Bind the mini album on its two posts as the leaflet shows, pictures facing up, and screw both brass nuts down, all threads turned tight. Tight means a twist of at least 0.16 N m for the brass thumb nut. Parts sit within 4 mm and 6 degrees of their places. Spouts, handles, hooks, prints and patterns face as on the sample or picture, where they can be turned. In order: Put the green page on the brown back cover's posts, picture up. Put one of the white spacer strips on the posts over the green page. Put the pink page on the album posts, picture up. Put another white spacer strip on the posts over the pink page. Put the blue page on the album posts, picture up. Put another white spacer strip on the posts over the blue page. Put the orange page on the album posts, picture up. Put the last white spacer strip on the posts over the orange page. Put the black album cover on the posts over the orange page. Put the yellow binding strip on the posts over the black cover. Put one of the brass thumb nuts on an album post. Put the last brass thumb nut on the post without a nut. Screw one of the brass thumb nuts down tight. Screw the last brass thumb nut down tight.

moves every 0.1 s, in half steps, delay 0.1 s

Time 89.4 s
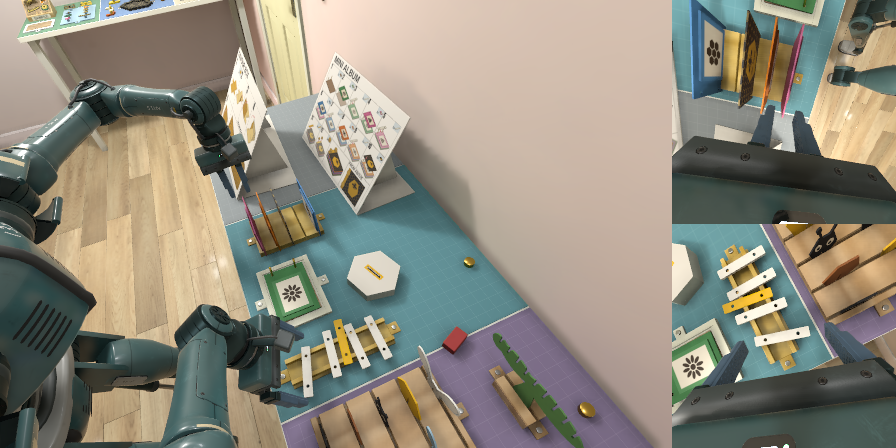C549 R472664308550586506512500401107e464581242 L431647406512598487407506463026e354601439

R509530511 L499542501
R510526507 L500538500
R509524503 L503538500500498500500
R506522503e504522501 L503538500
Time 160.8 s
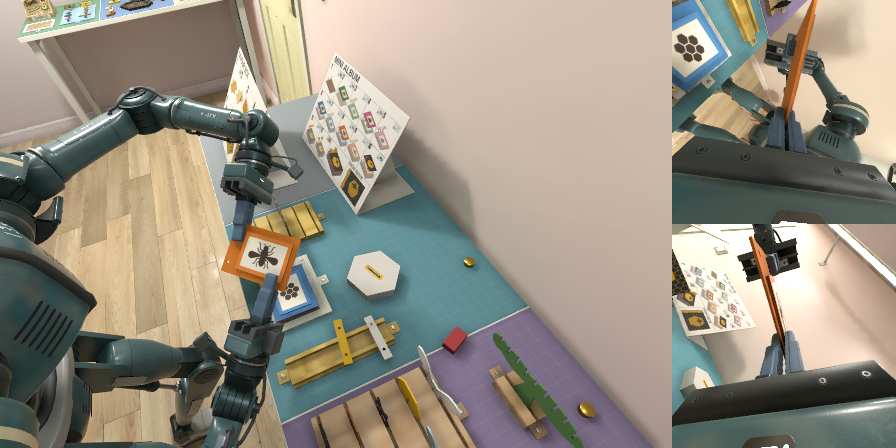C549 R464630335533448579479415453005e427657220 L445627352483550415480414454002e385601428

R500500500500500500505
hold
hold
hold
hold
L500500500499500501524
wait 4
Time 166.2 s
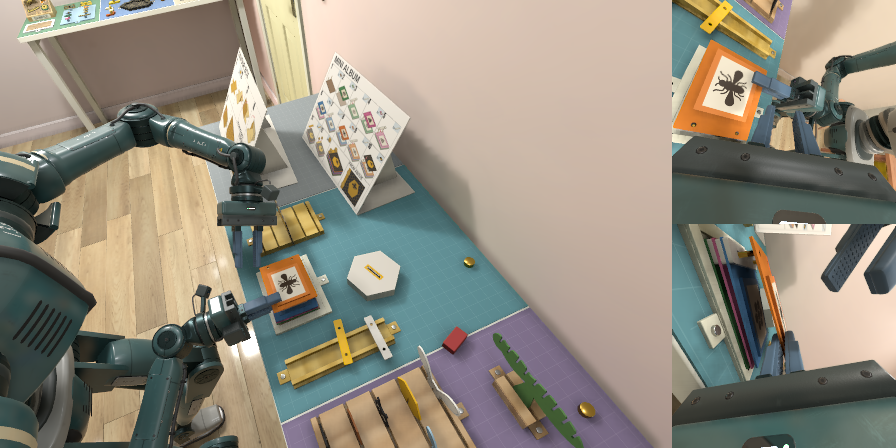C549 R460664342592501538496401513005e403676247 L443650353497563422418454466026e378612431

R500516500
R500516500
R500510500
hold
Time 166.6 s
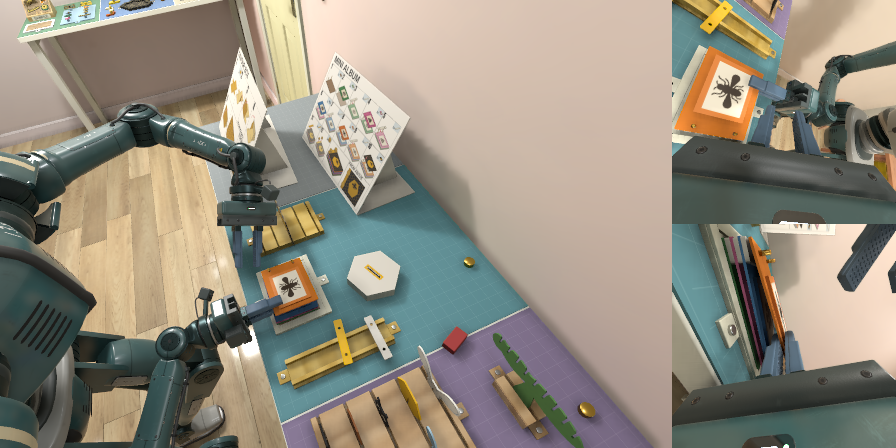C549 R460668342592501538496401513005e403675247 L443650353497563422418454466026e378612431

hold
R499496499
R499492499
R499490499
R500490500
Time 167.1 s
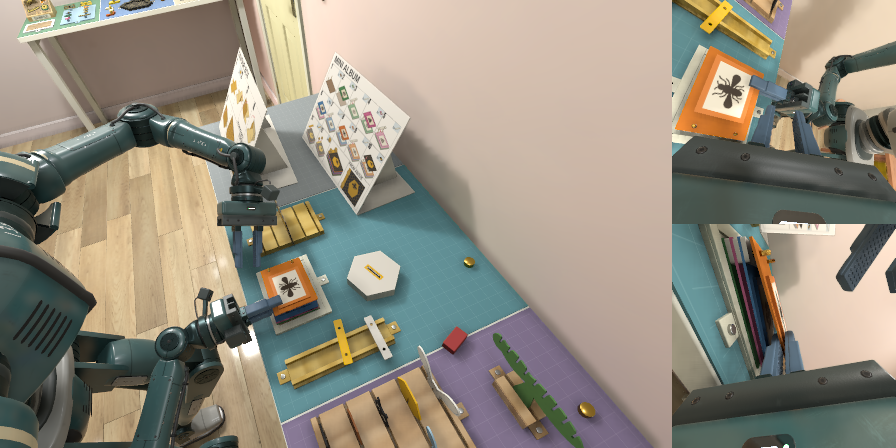C549 R460667342592501538496401513005e403676247 L443650353497563422418454466026e378612431

R500492500
R500498500
R500504500
R500508500
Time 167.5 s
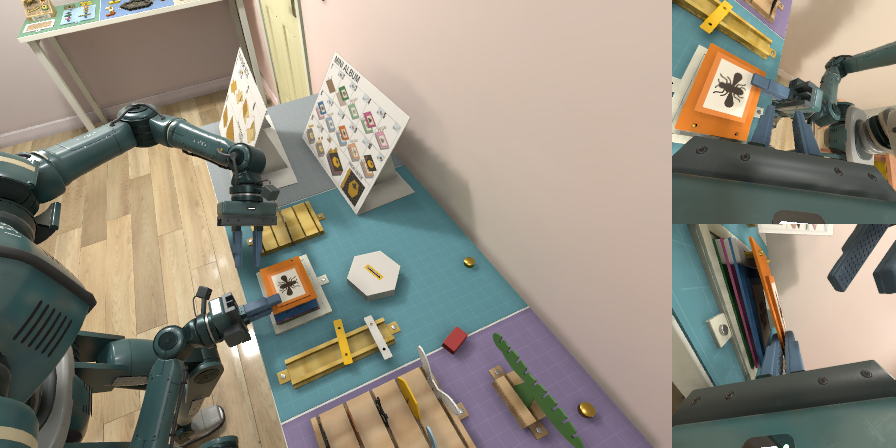C549 R460665342592501538496401513005e403676247 L443650353497563422418454466026e378612431

R500510500
R500512500
hold
hold
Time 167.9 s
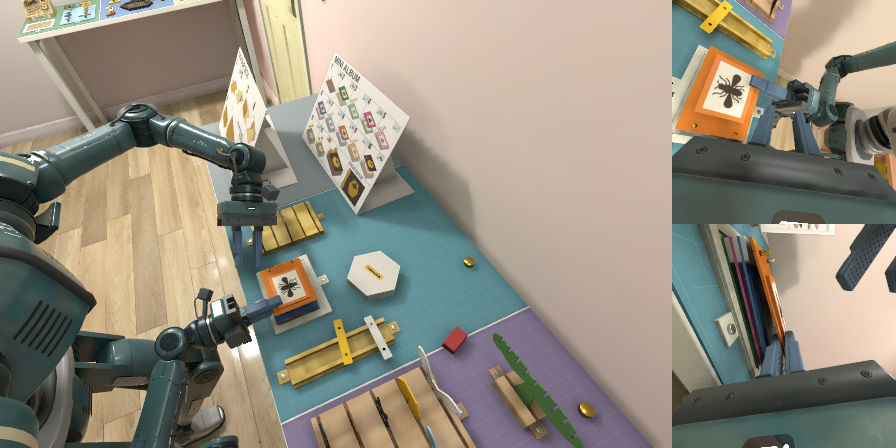C549 R460667342592501538496401513005e403676247 L443650353497563422418454466026e378612431

hold
R500500500499500499500
R500500500497500497500
R500500503494500497500
R500500503494500497500
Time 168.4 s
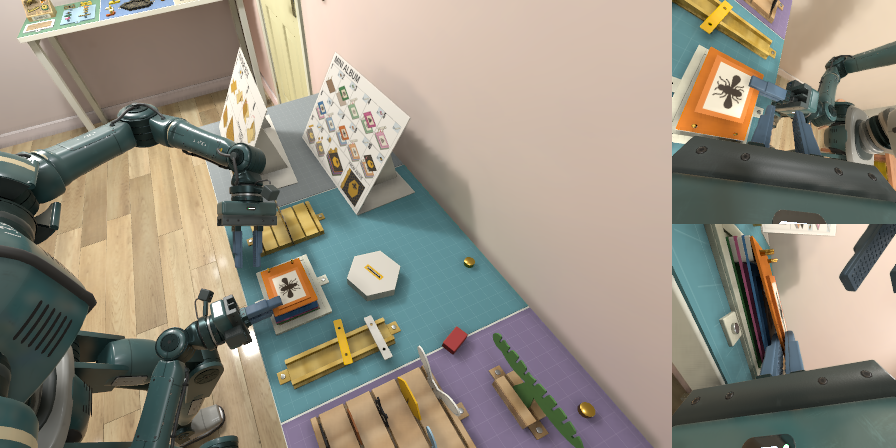C549 R460668342592501538495401514005e403675247 L443650353497563422418454466026e378612431

hold
hold
R500500500500500500510
R500500500500500500508
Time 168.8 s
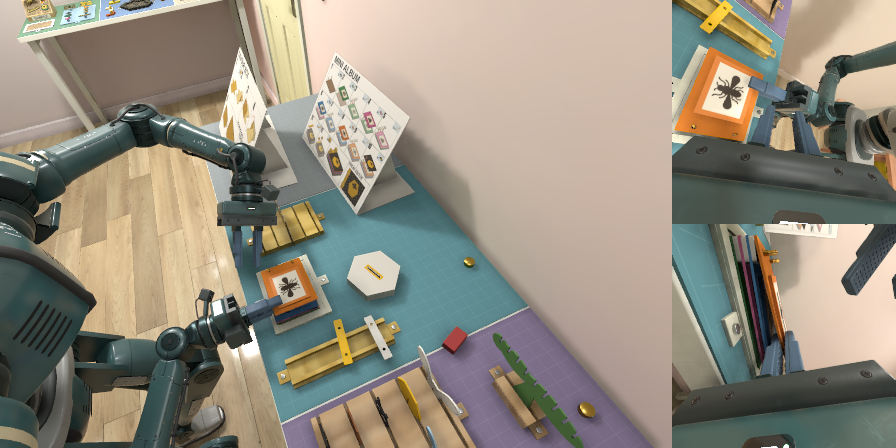C549 R460668342592500538494402516005e403676247 L443650353497563422418454466026e378612431

hold
hold
Re511496500
Re527494498
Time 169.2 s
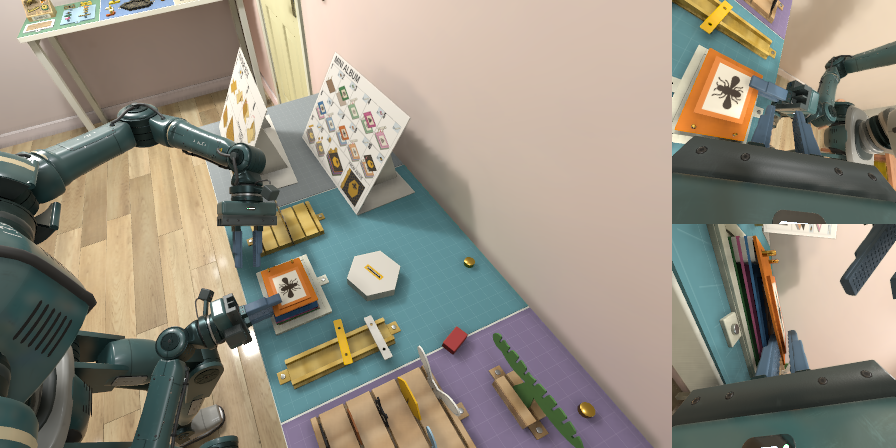C549 R459667342592500538494402516013e403676247 L443650353497563422418454466026e378612431

Re538492497
R497504497e534492496
R487502493e514496494
R477504489
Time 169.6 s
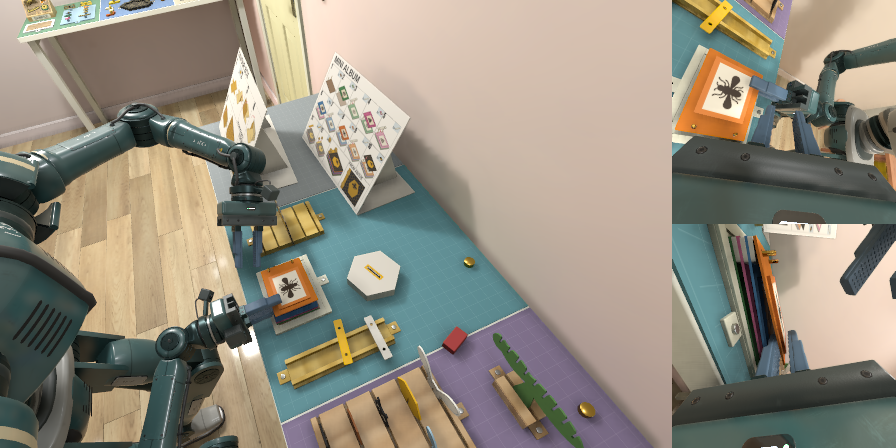C549 R459667342592500538493401516013e409674247 L443650353497563422418454466026e378612431

R471508487499500501500
R468510487e490500488 L500498508504500498500
R466508487e502496489 L501492528511502497500
R471484487e512496493 L503486549518504495500
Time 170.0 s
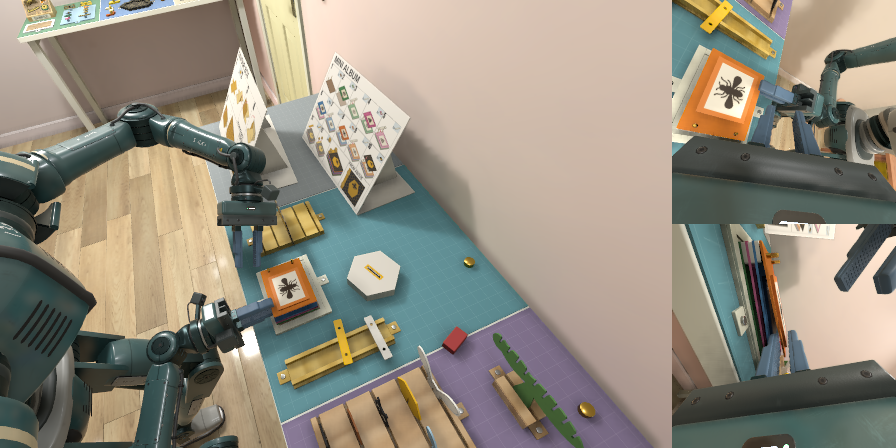C549 R454668340592500538493402516013e408674244 L443650354497564423418455466026e378612431

R481452491e510498498 L505482565524504492500
R490430496496490496540e517494491 L505482573527504492500
R493422502490468485540e547474456 L504482578528504491500
R496432502485448475540e579448418 L504486578529506492500
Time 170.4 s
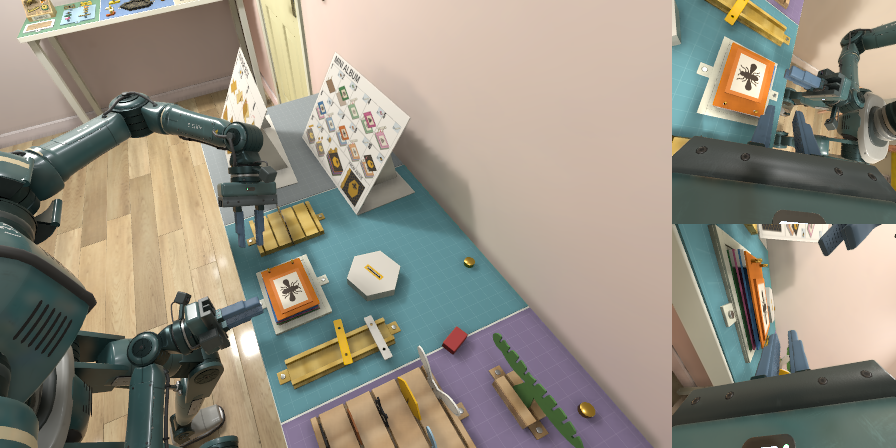C549 R450660338591500541492402517013e411673243 L444646367498575434415465462026e376605433

R494450503482434469540 L505488579529506492500
R494464503479428467540 L506492582529506492500
R494470500478428463540 L504496583529504492500
R496474499482436464540 L505498573527504492500
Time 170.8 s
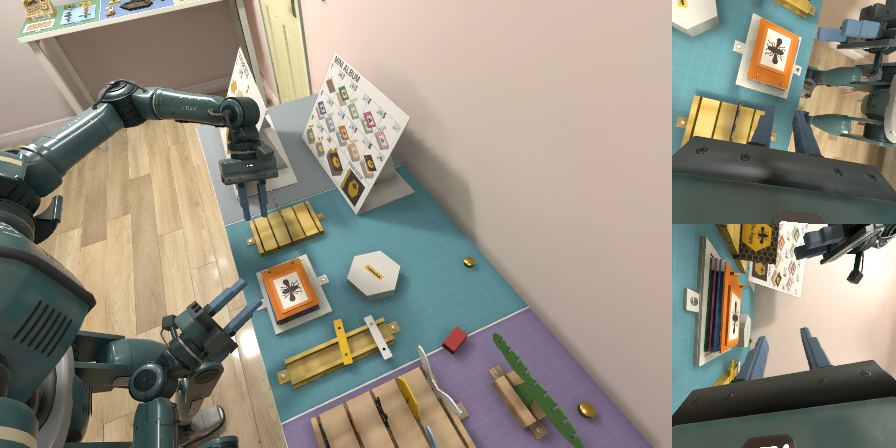C549 R449648339563491577463409520050e429658223 L445643384501588452411479459026e373600435

R497482497488454472540 L505502554520504494500
R499490499491468480538 L503504538515504495500
R497490500494472483500 L501506531513502495500
R499488499495474482500e492492485 L502504530511502497500
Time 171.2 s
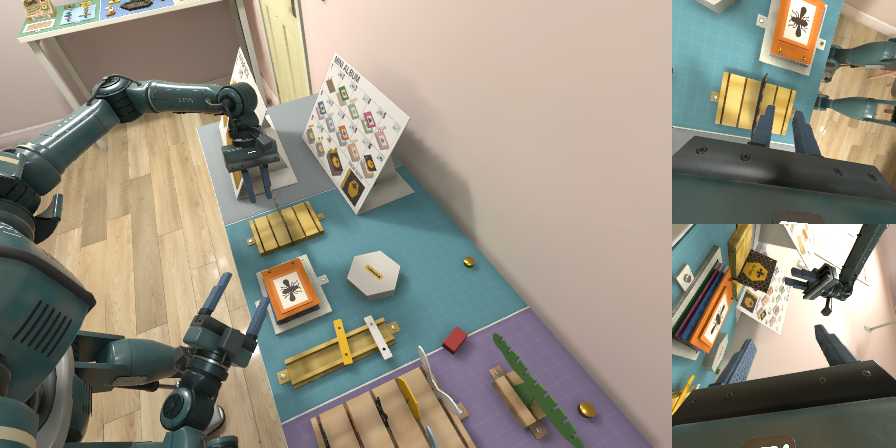C549 R448643339529491595439421511087e437641212 L446644397504594466409490460026e371597435

R500492497494476483500e481508488 L502504530511502497500
R503496497492480485500e500492492 L504504525510502498500
R504496498494484486500e530460498 L501504520507502498500
R501494499497484486500 L502504518506500497500
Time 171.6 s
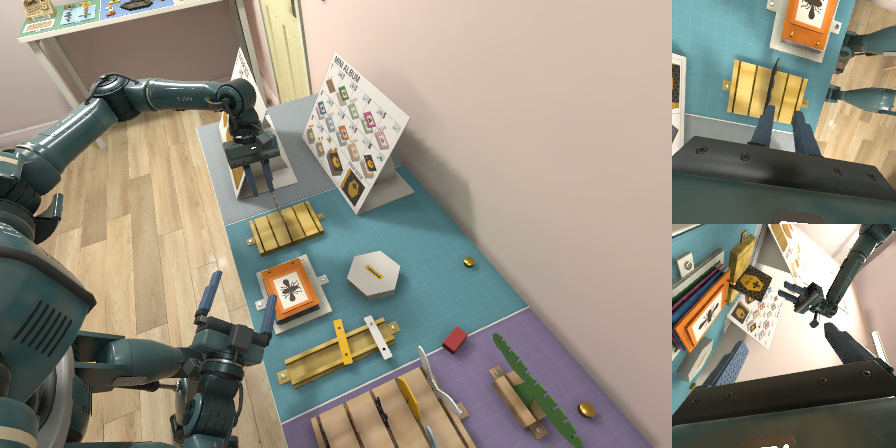C549 R448641338511493599429430503107e436640209 L446644403506596473408495460026e370597436

R501494499498484487500 L502502518506500497500
R501494496498486487500e535444503 L501502517507502498500
R503494494497486486500 L501502517507502498500
R501494496497484486500e523456505 L501504517507500498500
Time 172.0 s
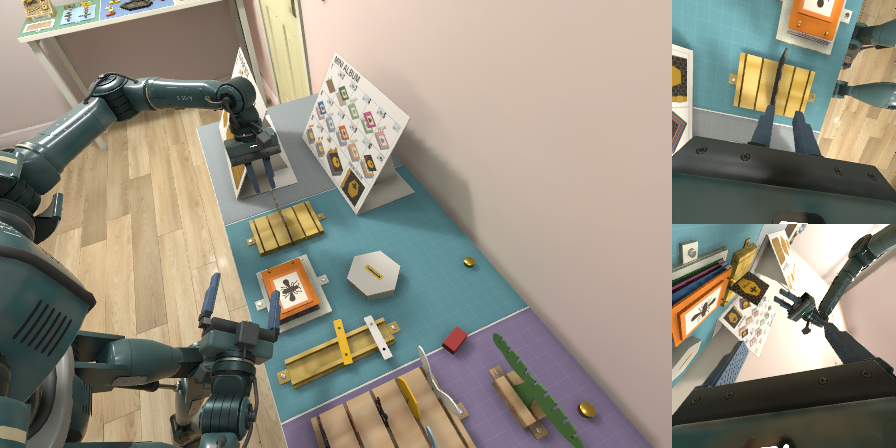C549 R449640338499494600422437496107e445627210 L447645407507597478408498461026e369597436

R503492497497482483500 L501504520507500498500
R510488493496474469500e526446510 L502504524508502497500
R515484490494466454500e527438515 L504504528508502497500
R522486485495462441500e526436519 L504502523507502498500
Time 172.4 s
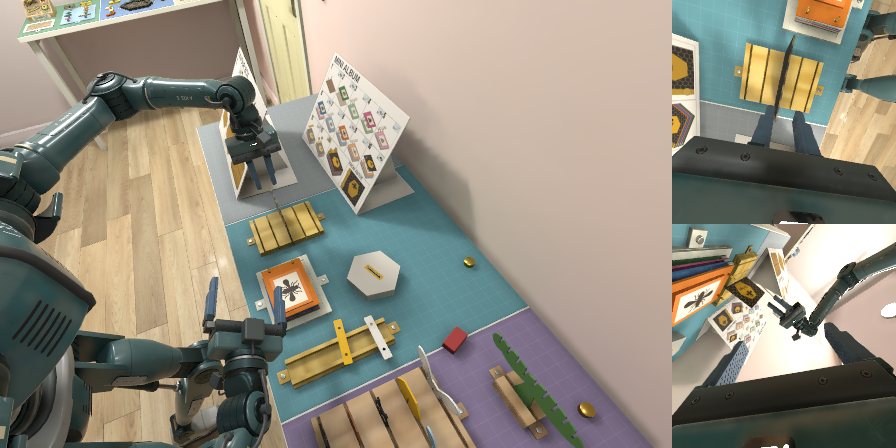C549 R449638337484497599415450485107e451616212 L447646411509598483408502462026e368596436

R529486483498462432500e523442522 L500500511504500498500
R538492483500464426500
R542496484503466423500
R548502487504468422500
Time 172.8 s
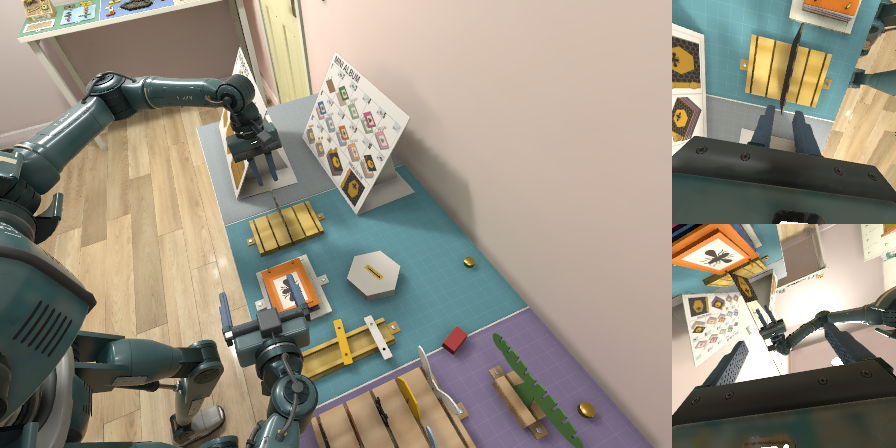C549 R455635333460514591408493461107e455604216 L447646414510599486407504462026e368596436

R551510487504472422500
R555518488504472422500
R556524490503472421500
R559530490500474421500
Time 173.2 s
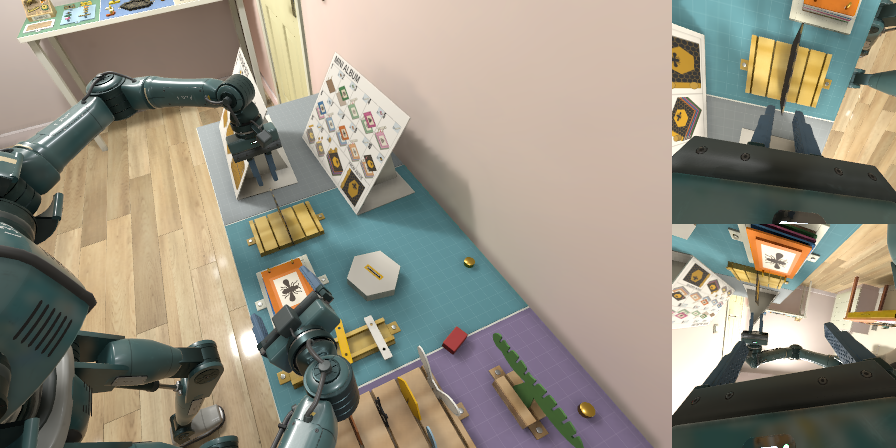C549 R466637330455536582430544443107e458599220 L447646414510599486407504462026e368596436

R561536491495476421500e509476520
R561540491489478421500e506464517
R559542492483480421500e506462520
R559544492478484422500e503462517
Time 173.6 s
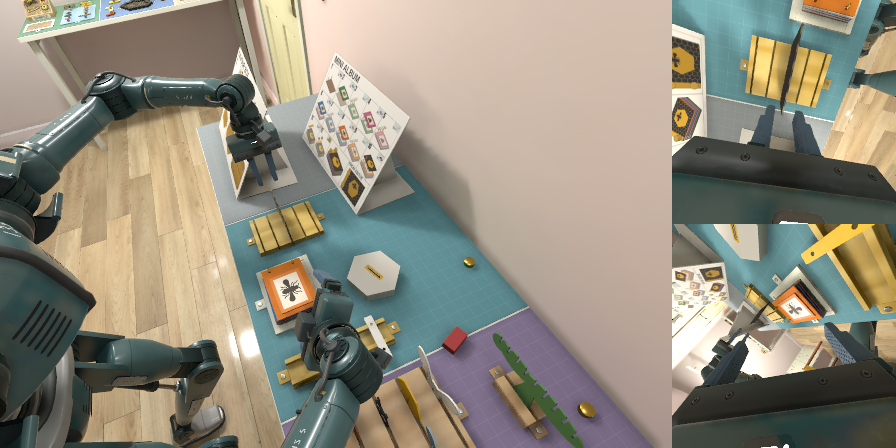C549 R479645328470562573477570432107e460594224 L447646414510599486407504462026e368596436

R558544491472488422500
R556540490468494426500
R551536490465498432500 L500500500
R548534490464500436500
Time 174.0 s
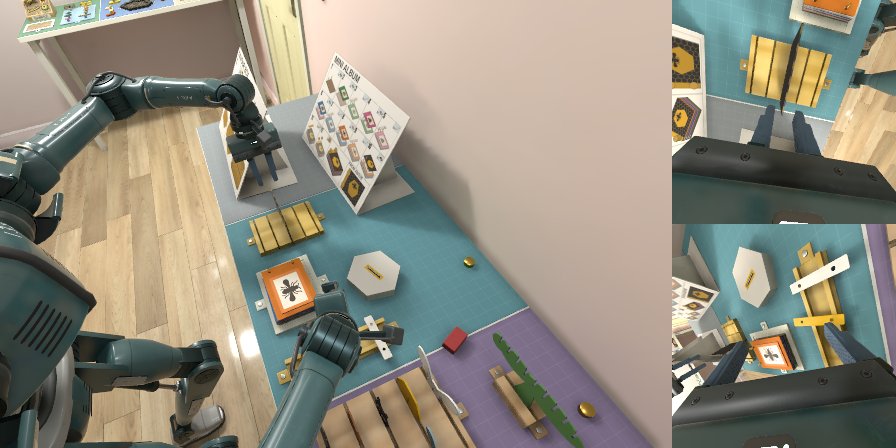C549 R491654327505582557521555419107e461584230 L447646414510599486407504462026e368596436

R545532490464502439500
R541528492465502440500e513494562
R535520495469502449500e518532539
R528514496477502460500e516544526
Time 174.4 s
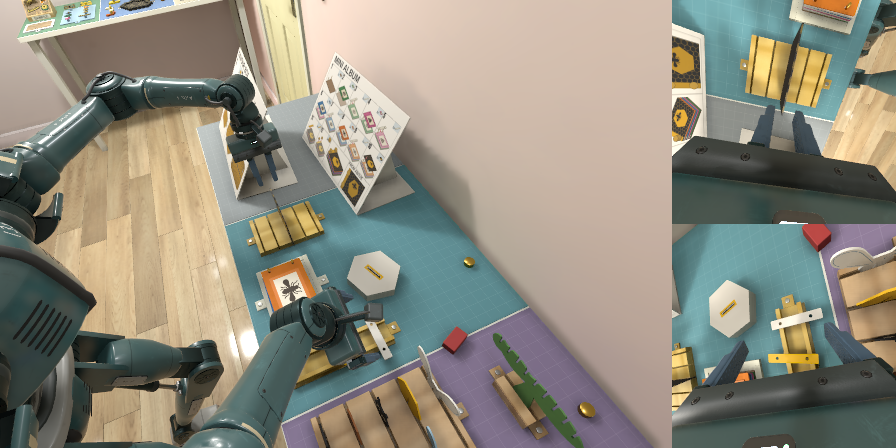C549 R500661325544583534538518409107e463575244 L447646414510599486407504462026e368596436

R517508499486502476500e510532512
R506502500e504514504
hold
hold
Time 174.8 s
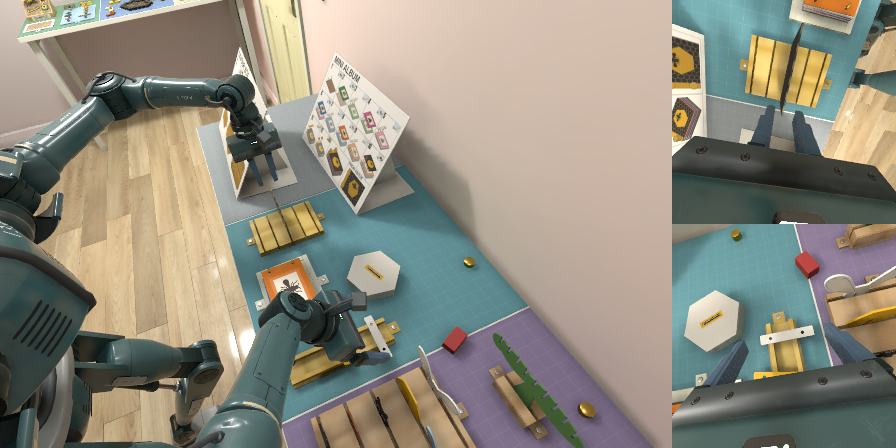C549 R504663324560576524538500408107e465582247 L447646414510599486407504462026e368596436

hold
hold
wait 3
R507516504e504520498 L501518499
R514532508501500499500e509542503 L501534496
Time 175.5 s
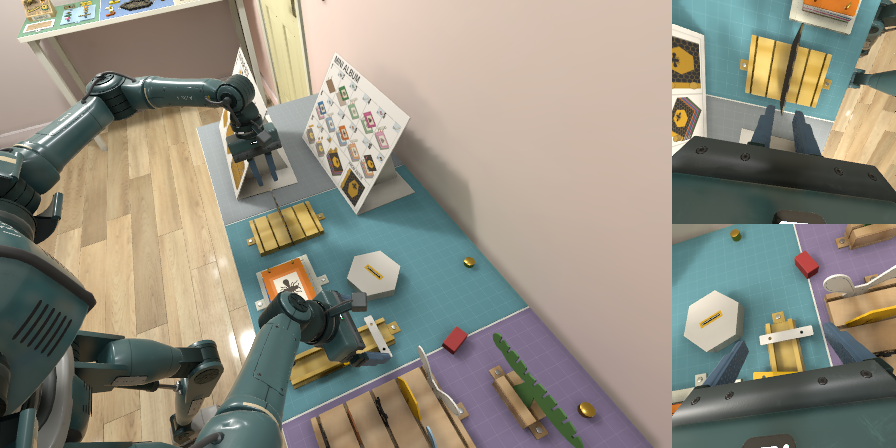C549 R504663324560577524538500407107e465582247 L447646414510599486407504462026e368596436

R516536509e509542505 L504542496
R513530507e506528511 L503540497
R511526505 L500538500
R510522504 L501538501
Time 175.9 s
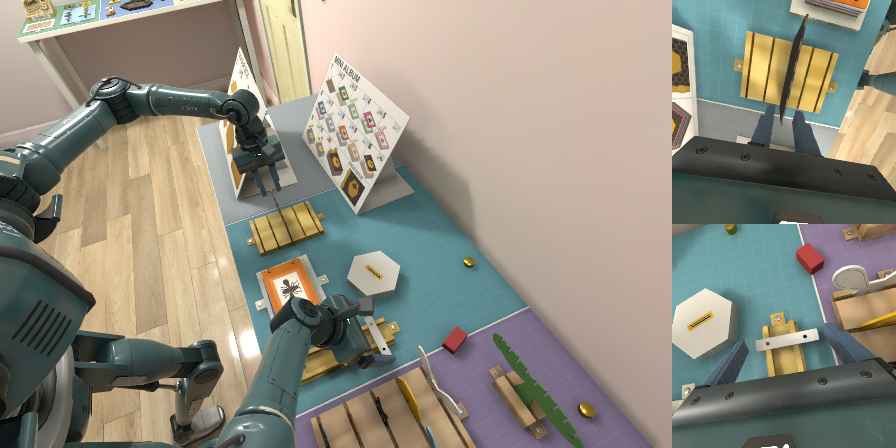C549 R507670326560576524538500407107e467589248 L448655413510599486407504462026e368599436

R506514503 L501534501
R501504501 L500530500
L500518500
hold
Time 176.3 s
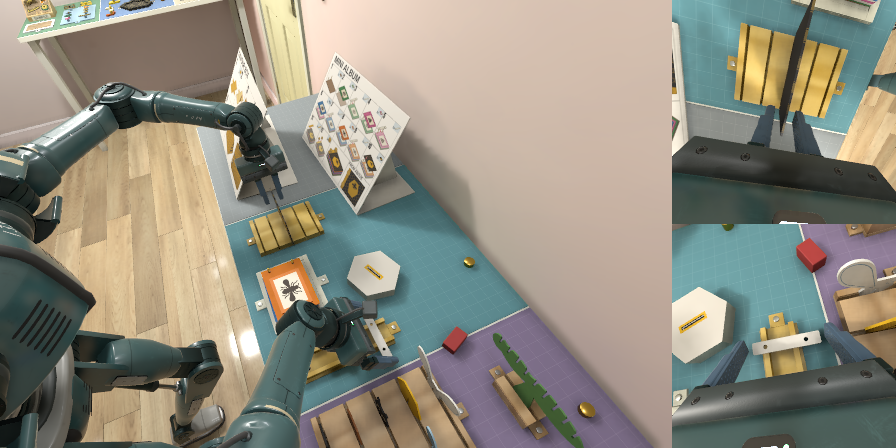C549 R508673326560576525538500407107e467591249 L448662413510599486407504462026e368602436

hold
R500500500500500500485 L500500500500500500474
hold
hold
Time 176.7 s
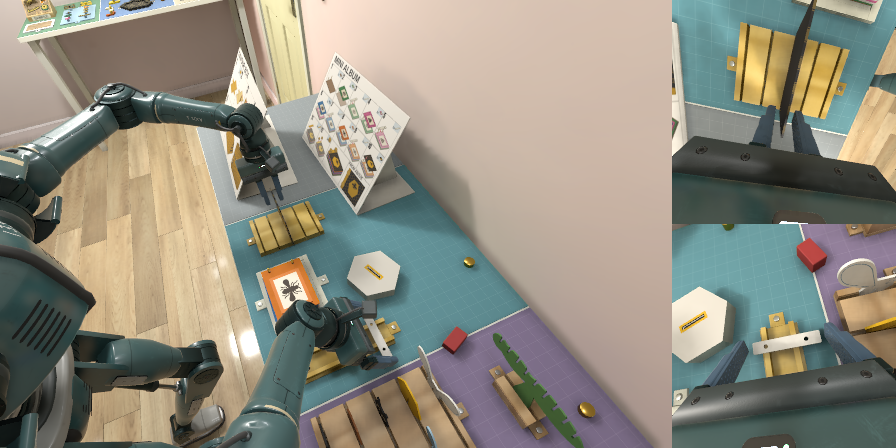C549 R508673326560576525538500407102e467591249 L448662413510599486407504462020e369602436

hold
hold
hold
hold
hold
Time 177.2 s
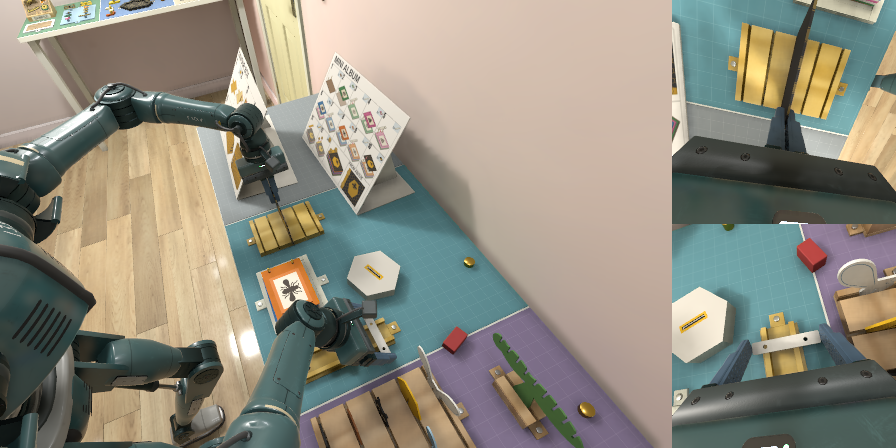C549 R508673326560576525538500407094e467591249 L448662413511598486408505462002e369602436

R489476495 L496474499
R477452492500498500500 L496446499
R463440501500488500500e489456476 L494416497
R454446511500478500500 L497398497e501458499
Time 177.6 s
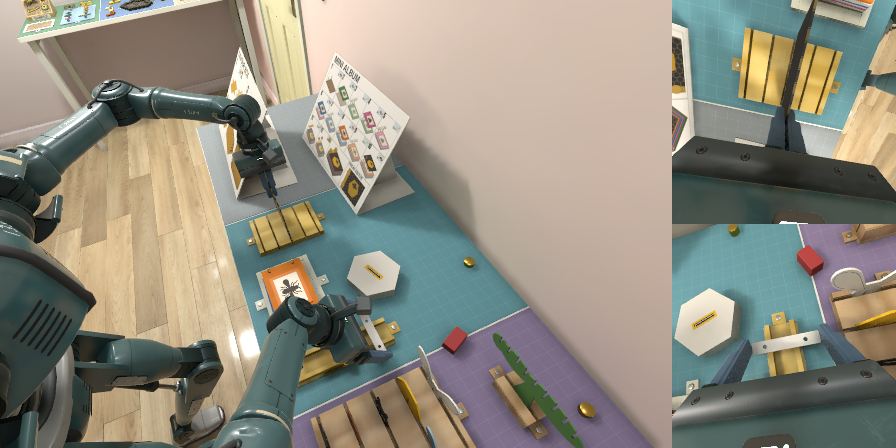C549 R505666325560576526539500408094e466588247 L447655413510599486407504462002e368600436

R454466526500470500500e492482482 L496392499499498501500e500452500
R457486534499464501500e499510483 L493396496497496503500
R460498537499460501500 L487422488490492510500
R463500537500460500500 L481452479482484519500
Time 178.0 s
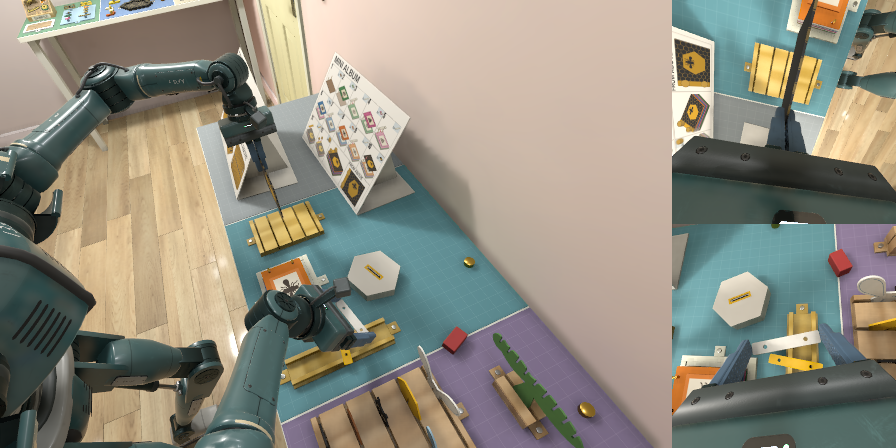C549 R495660331552576538560500420094e465584243 L446633412509598485408502460002e368591436

R462498538500462500500 L477478478478480523500
R462498538500462500500 L478492477475480523500
R460498537500462500500 L478500477475480523500
R462500535500462500500 L478500477477480522500
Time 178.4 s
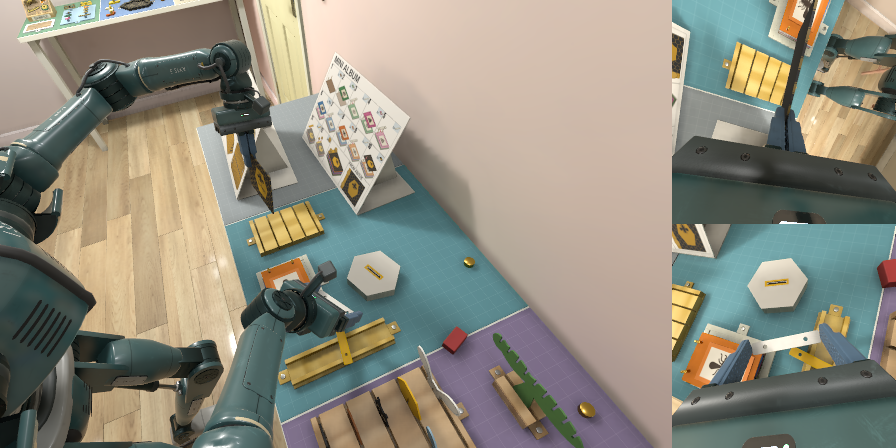C549 R487660339539576552580500440094e465584243 L441628407496595469416480449002e370590435

R462500535500462500500e502500510 L479498478477480522500
R460498534500462500500 L479498478477480522500
R460498534499462501500 L479498478478480523500
R460498534499462501500e502494521 L479498478477480525500
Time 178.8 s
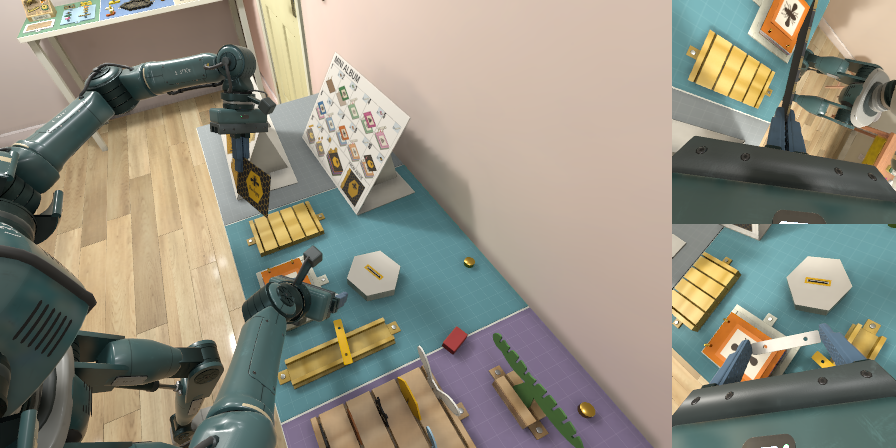C549 R479659347523576560594499465094e465583246 L437628402487587452430458443002e370592435

R460498534500460500500e502500521 L481496477475480523500
R459500533501460501500 L481496477477480522500
R460498534500462500500 L481496477477480522500
R459498533500462500500 L481494477478480523500
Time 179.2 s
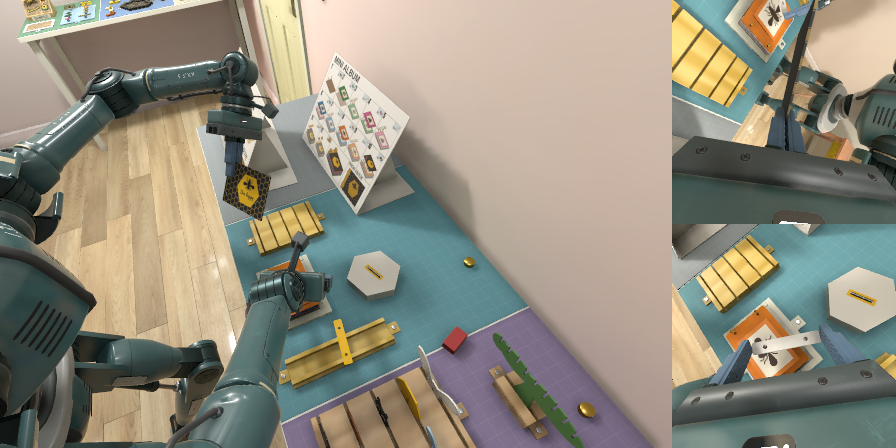C549 R470659354504576564600500493094e466582251 L433627398481574436448437442002e369595436

R460500531500460500500 L482496478478480523500
R460500531500460500500 L482496478477480522500
R460498531500464500500 L484496482479482519500
R464500527500466500500 L487494485482484516500
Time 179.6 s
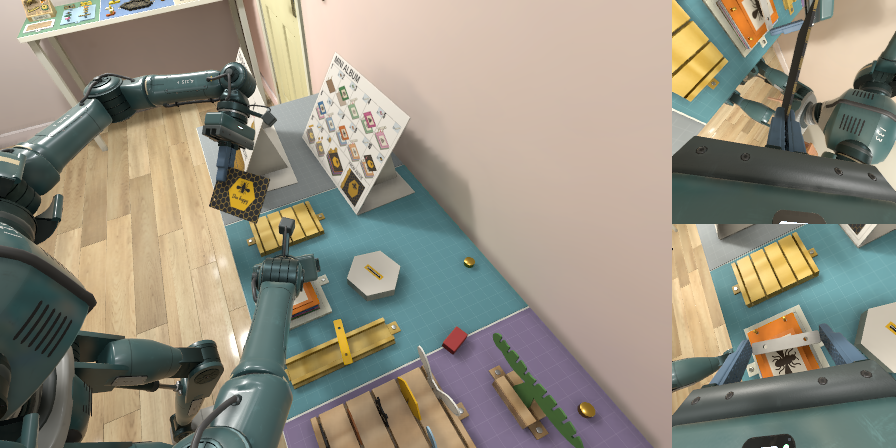C549 R461659361486577563598500521094e467589255 L429626393481559422468421448002e365598437

R471506519500472500500 L490496488486488515500
R479516513500480500500 L493498490489492512500
R490524507 L497498494
R497528503 L499500499499498501500
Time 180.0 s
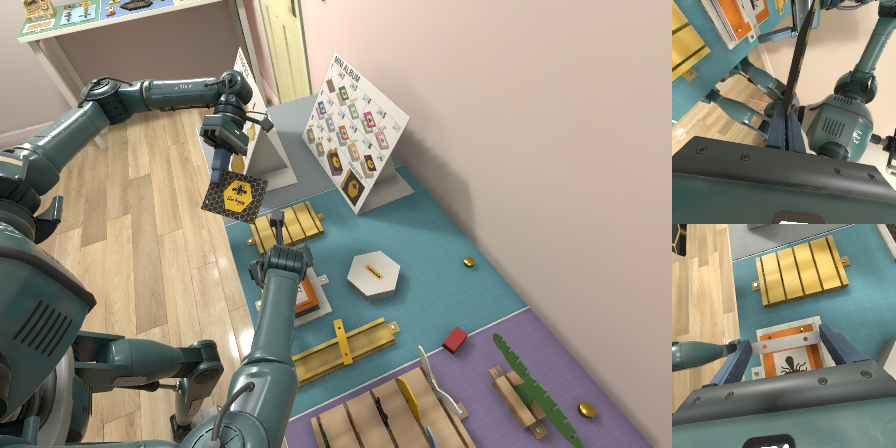C549 R456661365475577559592500538094e468596260 L427625390482550415480414453002e361600438

R500520500500500500500
L500500500
hold
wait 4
R496498510
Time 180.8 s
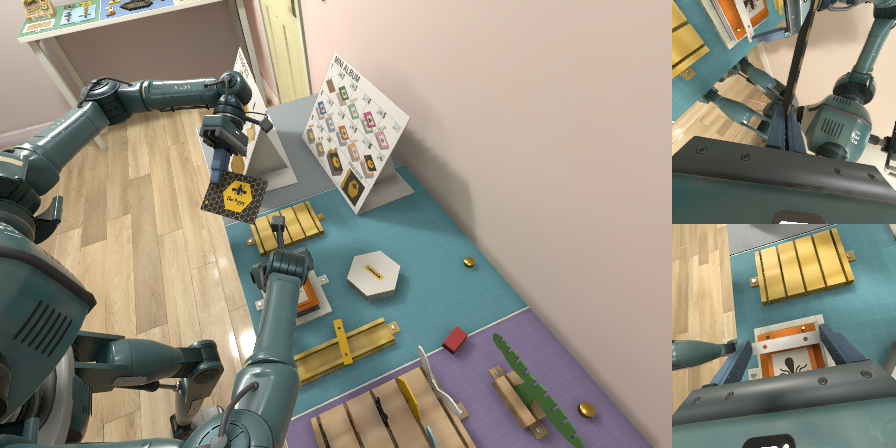C549 R456664365475577559592501539094e468598261 L427625390482550415480414453002e361600438

R492496520499498499500
R492500523
R495506517
R499512507
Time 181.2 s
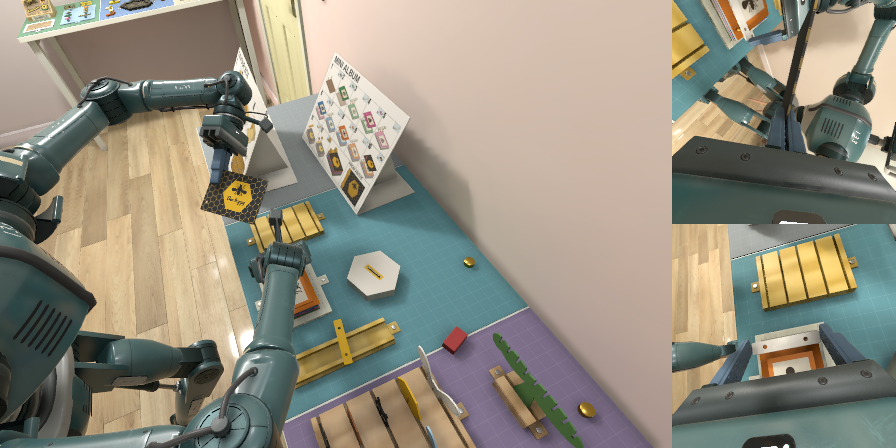C549 R455664368475577558592500539094e468598264 L427625390482550415480414453002e361600438

R499516501
R500516500
R500514500
R500510500
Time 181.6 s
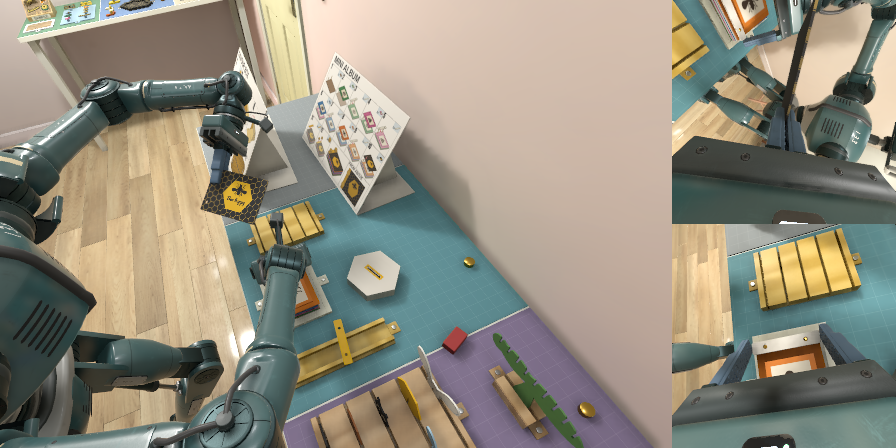C549 R454667369475577558592500539094e467600266 L427625390482550415480414453002e361600438

hold
hold
hold
R500500500501500499510
hold
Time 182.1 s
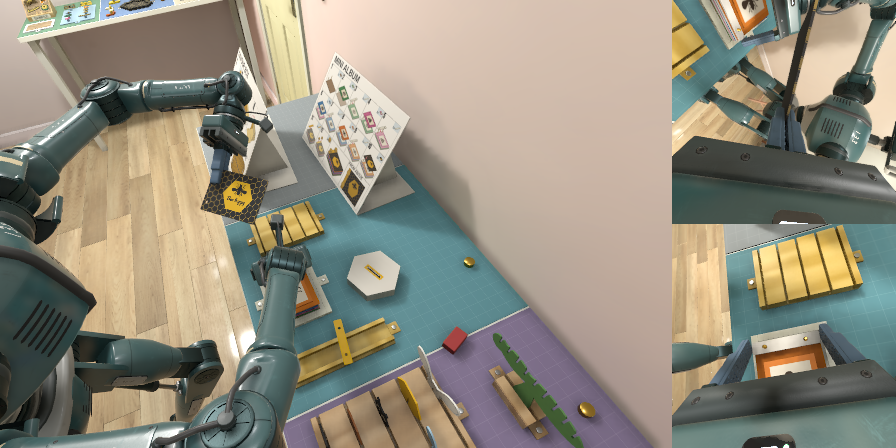C549 R454668369475577559592500539094e467601266 L427625390482550415480414453002e361600438

R501500499500500500500
hold
R504488493
R509466478
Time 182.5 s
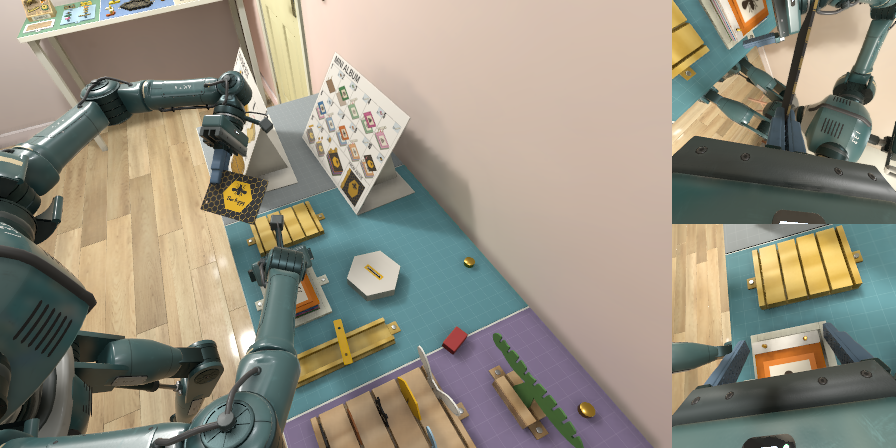C549 R454668369475577559592500539104e467601266 L427625390482550415480414453002e361600438

R514448464500508506460
R515438454501522517460e499462439
R517436447500538530460 Le499494501
R515438443497554541460
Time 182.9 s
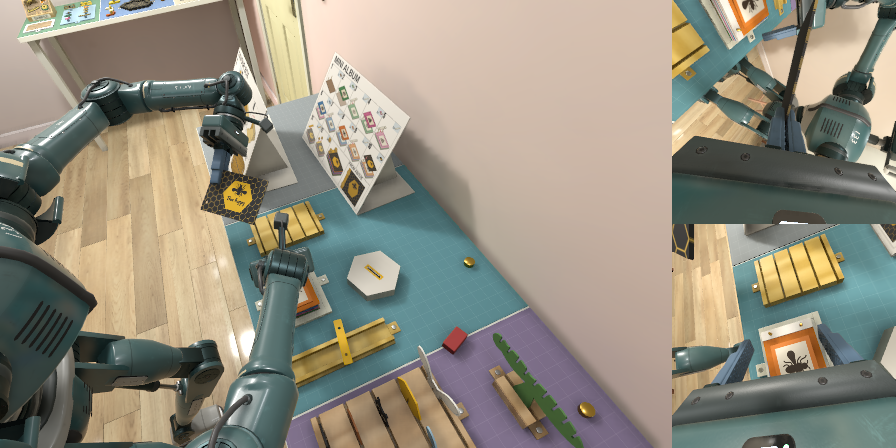C549 R458657361476575562595507529085e468595257 L427626390482550415480414453002e361601438

R516440441499562548460
R514448444500562552460
R512452449503562555464
R510456452506560555500
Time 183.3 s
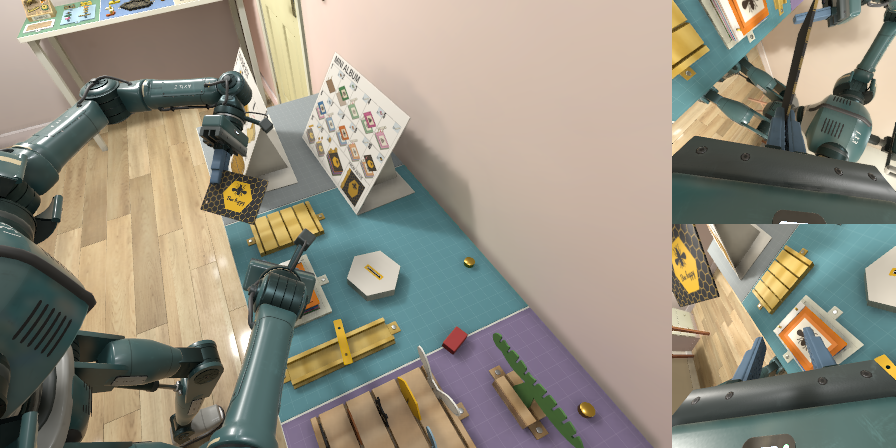C549 R461644348480567572590542486048e465588239 L427625390482550415480414453002e361600438

R510462454509556558500
R507468457510554559500
R506472462512552560500
R503474465513550562500
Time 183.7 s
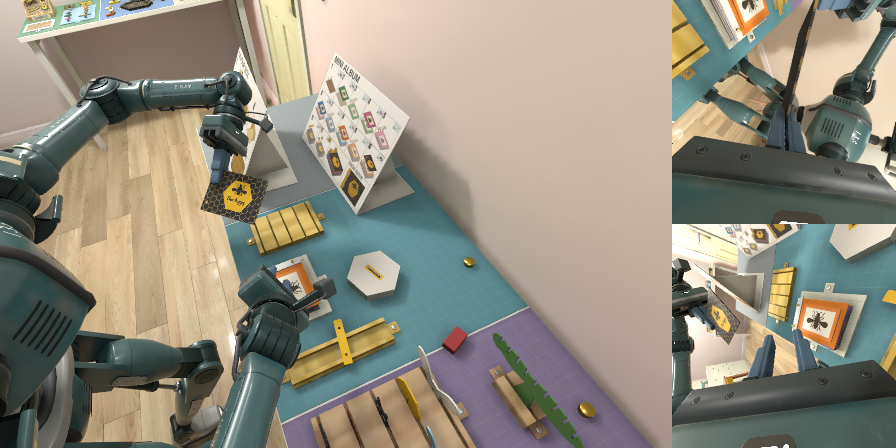C549 R463636339486554583552575460026e459587223 L427625390482550415480414453002e361600438

R502480466516548565500
R502484469519544564500
R500488470522540567500
R499490475525538567500
